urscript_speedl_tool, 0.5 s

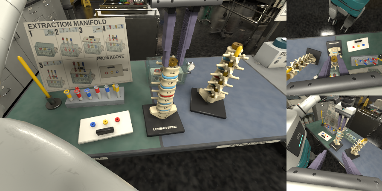R 252 99 68, -50 70 51, 71 -1 71, 65. L 74 174 290, 1 100 0, -99 1 -16, 26. Base. Head 30 46. Camera 442, 0 72 69, 100 0 0

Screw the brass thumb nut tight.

speedl(in_tool([0.000, 0.000, 0.000, 0.00, 0.00, 0.00]), a=5) # right
rq_move(125) # right
speedl(in_tool([-0.001, -0.001, 0.000, -0.01, 0.00, 1.93]), a=5) # left
rq_move(254) # left
set_base([0.000, 0.000, 0.000])
set_head([0.00, 0.00])
